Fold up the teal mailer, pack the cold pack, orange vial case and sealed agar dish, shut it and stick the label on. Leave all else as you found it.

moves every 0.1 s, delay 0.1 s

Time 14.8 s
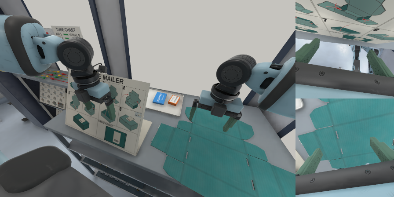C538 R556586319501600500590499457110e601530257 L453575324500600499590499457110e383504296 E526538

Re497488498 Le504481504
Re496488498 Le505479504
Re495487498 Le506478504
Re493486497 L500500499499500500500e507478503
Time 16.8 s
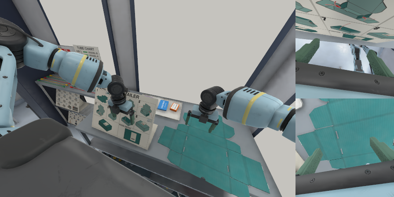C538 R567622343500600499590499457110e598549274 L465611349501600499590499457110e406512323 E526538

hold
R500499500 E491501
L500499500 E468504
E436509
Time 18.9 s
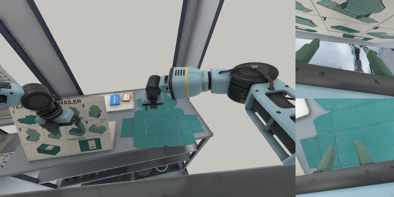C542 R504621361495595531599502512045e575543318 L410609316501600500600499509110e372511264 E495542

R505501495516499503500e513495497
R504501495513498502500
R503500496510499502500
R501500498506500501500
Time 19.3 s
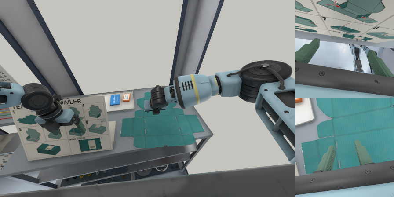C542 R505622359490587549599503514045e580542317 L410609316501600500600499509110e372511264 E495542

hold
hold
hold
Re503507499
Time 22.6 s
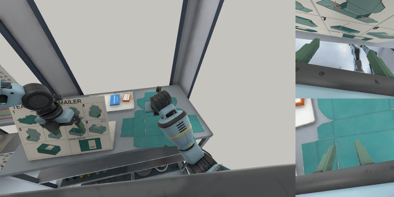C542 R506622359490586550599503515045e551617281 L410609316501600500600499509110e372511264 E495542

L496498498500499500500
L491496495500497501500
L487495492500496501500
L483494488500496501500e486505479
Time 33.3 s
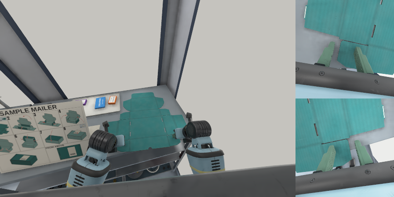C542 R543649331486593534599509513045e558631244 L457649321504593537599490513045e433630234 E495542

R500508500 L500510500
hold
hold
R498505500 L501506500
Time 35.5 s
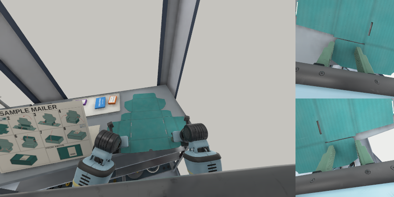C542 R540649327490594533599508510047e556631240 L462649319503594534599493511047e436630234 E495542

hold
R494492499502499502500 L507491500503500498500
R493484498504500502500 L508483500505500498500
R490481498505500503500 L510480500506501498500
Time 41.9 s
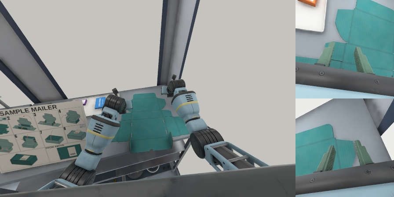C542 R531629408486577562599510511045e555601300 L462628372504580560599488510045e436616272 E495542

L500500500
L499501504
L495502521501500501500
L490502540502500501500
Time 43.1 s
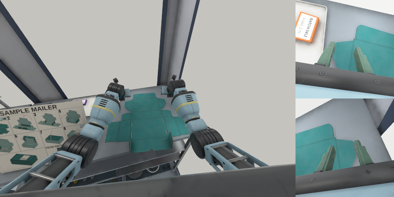C542 R531629408486577562599510511045e555601300 L455629400501578563599490510045e437598291 E495542

hold
hold
R500512501498500500500 L499512500499500500500
R499524501497499500500 L499524500497500500500
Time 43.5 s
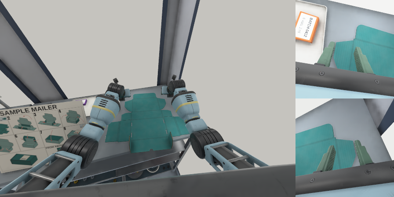C542 R531631408486578561599510511045e555600301 L455631400501578563599491510045e437598291 E495542

R499532502496499500500 L499532501496500499500
R499532502497499500500 L499531502497500499500
R499527501498499500500 L500527500497500500500
R499521499498500500500 L501521499
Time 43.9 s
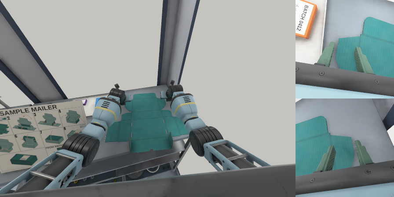C542 R530645408485581557599510512045e554599301 L455645400501581558599490511045e439596292 E495542

R498514500 L502515500499500500500
R497511500499500500500 L503511500
R493506499 L508506501
R489502499 L511502501
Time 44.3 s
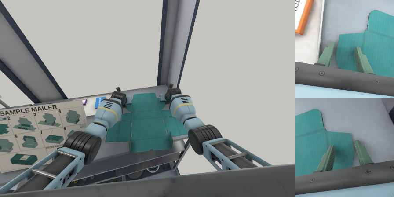C542 R529649408485581556599510511045e553597303 L456648401501581558599491511046e441595293 E495542

R492501499 L510502501
hold
hold
L507502500
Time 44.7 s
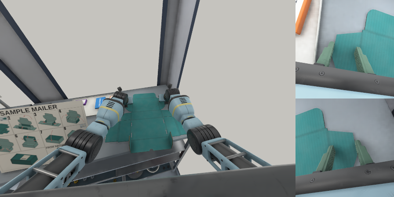C542 R528649408487581556599509511047e552597303 L457648401499582558599492512047e442594294 E495542

R494499500 L507500500
R492490499500499501500 L509491500
R489480499501499501500 L512481501501501498500
R484475498502499502500 L516473502503501498500
R481478497502499503500 L519476501
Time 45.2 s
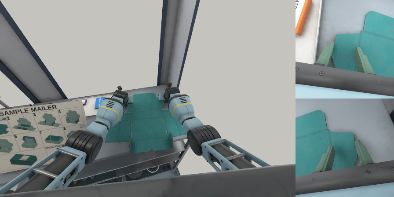C542 R526642408487581558599508511045e552598302 L459642401500581559599492512045e442594293 E495542

R487489498 L514488500501500498500
L502497501
R506506501 L494507500
R513512501499500500500 L487512499499501500500
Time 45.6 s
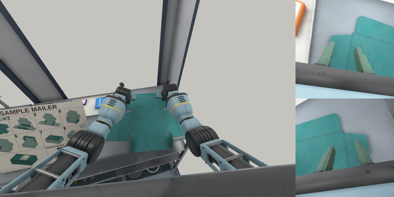C542 R523640408485580558599510512045e551599301 L461639401501580560599490511045e443595293 E495542

R517514501 L483514498
R516512502499500500500 L484512498
R510515501 L490514499499500500500
R503515501499500500500 L497516500
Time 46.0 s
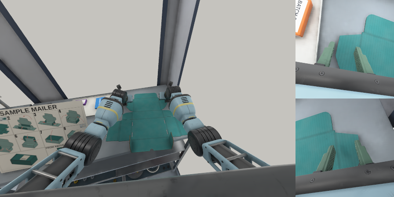C542 R529646408485581557599510512045e554598302 L455646400501581559599491511045e440596292 E495542

R495510500 L506510501499500499500
R490502499 L510501501
R490494498 L510493501500500500500
R492486499501500500500 L506487500501500501500
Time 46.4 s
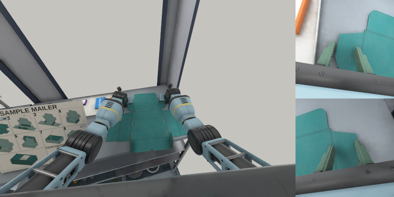C542 R527647408485581556599510511045e552598302 L458647401502582558599490511045e442594293 E495542

R489479499 L504489500
R484478498501500500500
R479483498501500500500
R476490497501500502500
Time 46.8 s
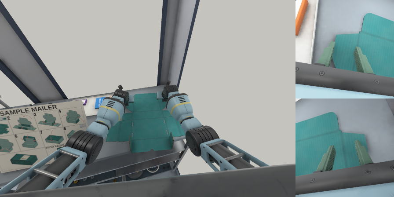C542 R521639407485580558599510512045e549598301 L459644401501581559599491511045e442595293 E495542

R473498497500500506500
R472506497498500510500
R474513498497500514500
R478517498497500516500 L501498500
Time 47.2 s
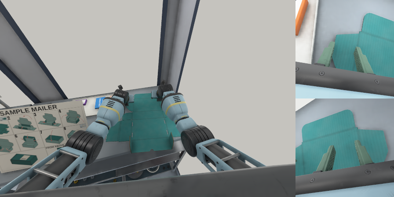C542 R509640406476579557597521511045e544597301 L459644401501581559599491511045e442594293 E495542

R486519498498499511500 L507490501501500500500
R493516499498499505500 L515482501502499500500
R498509500 L521483502
L525490503501500498500
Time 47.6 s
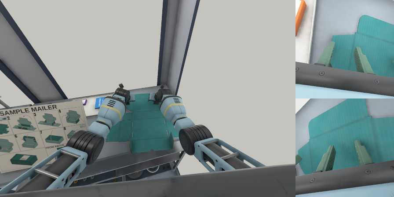C542 R504646405466577554593534511045e543595302 L464639401501580560599490511045e445593293 E495542

L528499503500501494500
L528506503500500490500
L526513503500500486500
L522518503500501484500
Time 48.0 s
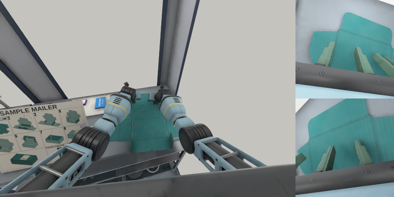C542 R504646406466577554593534511045e543595302 L475640402510579560597480511045e450590295 E495542

L514517502500501488500
R501499499500500500500 L506515501
R507483500502500498500 L502510501500500498500
R514465501503501495500 L501504500
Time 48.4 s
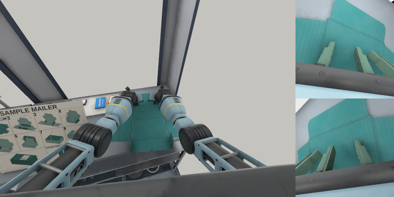C542 R505646405466577554594534511045e544597301 L481646403521577561594466511045e452586297 E495542

R521457503504501491500
R525461501504501488500
R530475489500500490500
R531491475495499493500
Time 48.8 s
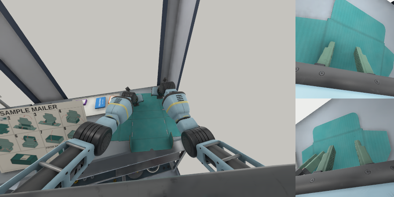C542 R514628405477577559597520511045e548600300 L481646404521576561593466511045e452586297 E495542

R532501467493499494500
R531503464492499495500 L499502499499500500500
R528505465491499497500 L495490499500500502500
R525505469492499497500 L491475498501500504500
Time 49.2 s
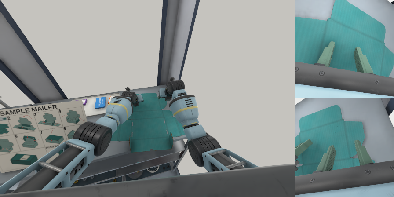C542 R528628391483585550599513511045e556609293 L480645403521577561594466511045e451588296 E495542

R522504471493499497500 L486464498502499506500
R521503473494499498500 L478461497502498510500e486511495
R516504479495499498500 L474467491500499512500
R509503490 L473480479497500509500
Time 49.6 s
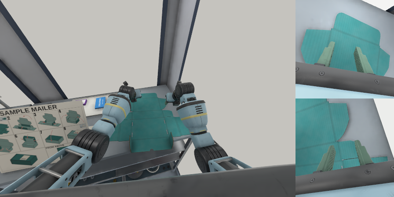C542 R538630378486590541599510511045e561613288 L471628401509578562597480511045e445594293 E495542

L475495467493501505500
R499501500499500500500 L476503459491501503500
R499500500 L477505455490501502500
L478506454490501502500
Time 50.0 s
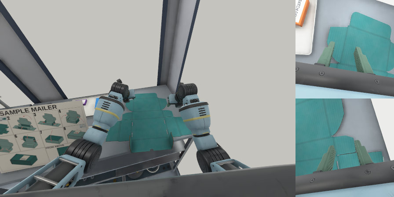C542 R539630377486591540599510511045e562613288 L463627387506584555598486511045e438605285 E495542

L479506457490501502500
L482506464491501501500
L487504475494500501500
L494503487
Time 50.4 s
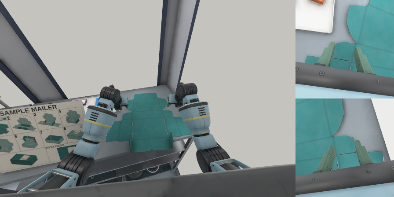C542 R539630377486591540599510511045e562613288 L454629370504590544599490511045e432612278 E495542

hold
L500501500499500500500
hold
R499502504501500500500 L500502505
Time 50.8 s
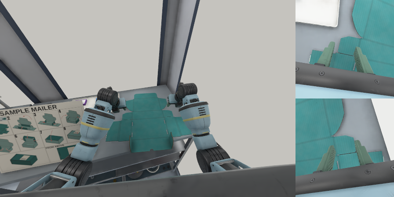C542 R539630377486591540599510511045e562613288 L453629368504591542599491511045e432612277 E495542

R498505514502500500500 L502505516502500500500
R496509526504501500500 L503509528505501500500
R493512536506502501500 L505512539507501501500
R492514542508502501500 L506515545507500501500
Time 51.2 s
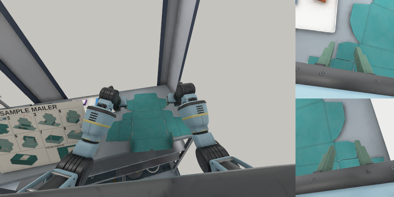C542 R537633385487589544599509511045e560610292 L454632377504589546599490510045e434608282 E495542

R492514543508501501500 L506514547508500501500
R493515541507501501500 L505515545508501501500
R493516537507502501500 L505516539507501500500
R495518528 L504518529505500500500
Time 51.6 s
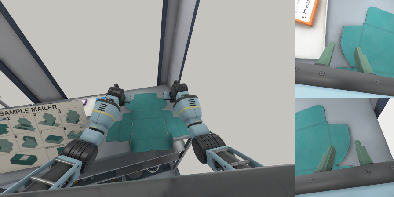C542 R534639403486584553599510510045e556601300 L456639396503583555599491509045e439597291 E495542

R497520514 L502520515502500500500
R498519504 L502519504500500500500
R498516499 L502515500499500500500
R496510499500500500500 L505510500
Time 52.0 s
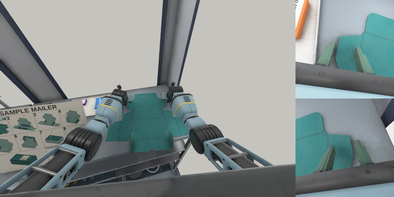C542 R532647408486582555599510509045e554597303 L457647402503582557599490509045e442591295 E495542

R490505499 L510505501
R488502499 L513503501
R492502500
hold
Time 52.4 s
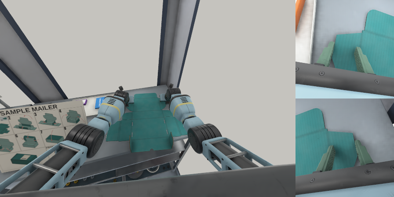C542 R530649409488582556599509509047e553596303 L459648402501582557599492510047e445588297 E495542

R493501500499499501500 L509503500
hold
R494501500
R493497500 L510499500
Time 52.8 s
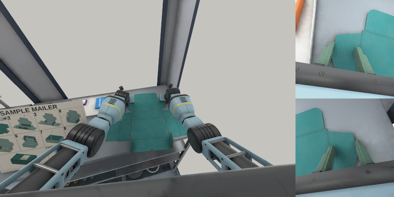C542 R530649409489583555599508509047e552596304 L459648402500582557599493510047e445588297 E495542

R491488499501499503500 L512489501
R487479499 L515478501502501498500
R482476498501499502500 L519473501
R480480498501499502500 L519481499502501497500
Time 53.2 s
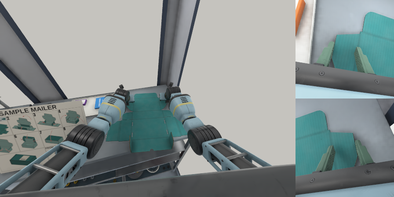C542 R529643408489582556599508509047e552597302 L461642402500582558599493510047e444590296 E495542

R486492498 L514492500
R497504500 L504503500
R509510502 L493509500499501499500
R515513502499500501500 L486514499
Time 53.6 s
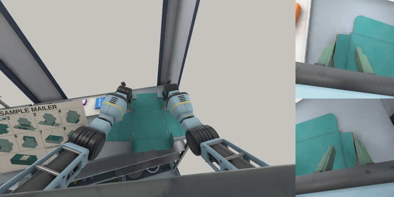C542 R525640408487581557599509509046e551598302 L464639402502581558599491509046e445591295 E495542

R516512501 L484512499499500499500
R513505501 L487506499
L493502499
hold
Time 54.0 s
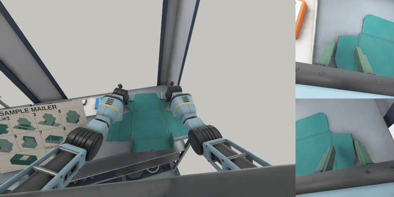C542 R532644408487582556599510509045e554598302 L458644402503582558599490509045e442592295 E495542

hold
R500501500
hold
L500501499
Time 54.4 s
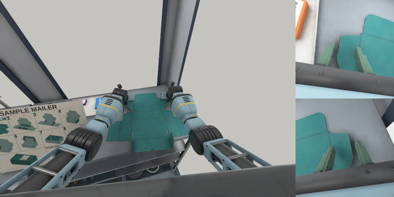C542 R532645408487582556599510509045e554598302 L458644402503582558599490509045e442592295 E495542

R501506501502500500500 L500507500502500500500
R501514501505500500500 L499514501505499501500
R497514500504500500500 L503513501505499501500
R491504499 L510504501
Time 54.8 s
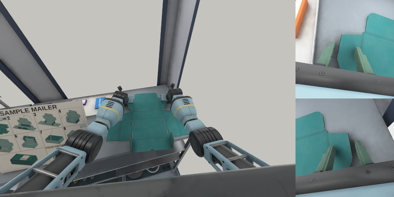C542 R531648409486579560599510510045e554600301 L459648402501578562599491510045e442595293 E495542

R489494499501500500500 L511495501
R492487499502500500500 L508487501501500500500
R487482499 L507488500
R482480498501500501500
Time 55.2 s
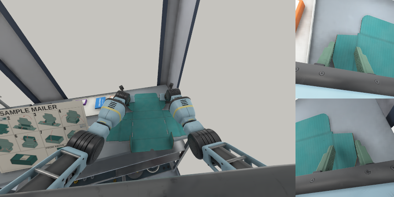C542 R528643408487578562599509510046e552601300 L461644403501578563599491510046e443595293 E495542

R477483498501500502500 L503501500
R473489497
R471497497500499505500
R469504497499499510500
